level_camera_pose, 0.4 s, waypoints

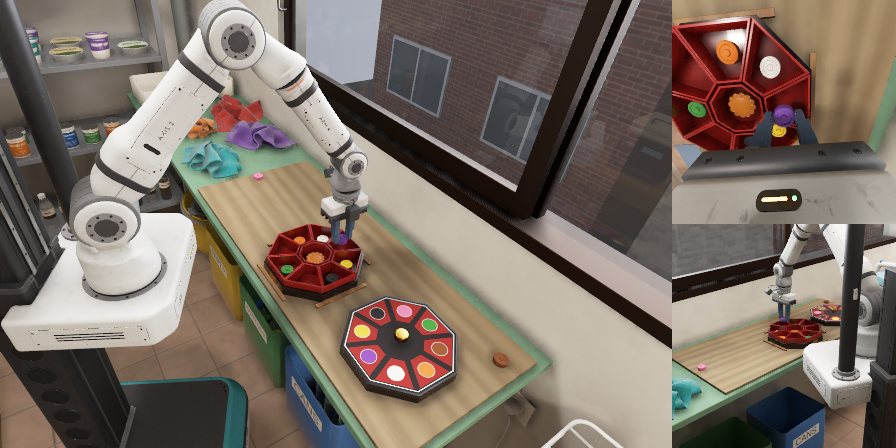R 58 694 861, 0 100 -1, 84 1 55, 31. Base. Camera 1601, 4 61 79, 100 -6 0
R514674465500600499584501555031 B500500500

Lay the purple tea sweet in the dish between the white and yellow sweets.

R515675468500600500584500555030
